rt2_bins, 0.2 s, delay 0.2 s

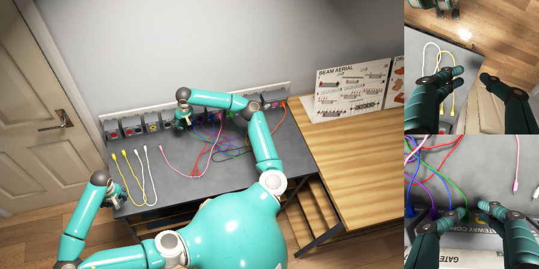R 579 -116 130, 3 1 -100, 16 99 1, 21, tips 0 -19 145, 12 18 147, -12 18 146. L 382 327 147, 1 -1 -100, 0 100 -1, 27, tips 0 23 146, 12 -21 147, -12 -21 147. Base. Camera -161 270 1384, 44 -29 -85, -53 -85 2

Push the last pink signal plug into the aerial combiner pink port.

0 137 160 127 129 129 131 212 128 128 128 128 128 128 128 128 128 128 128 128 128 128 128 201 128 128 128 128 128 128 128 128 128 128 128 128
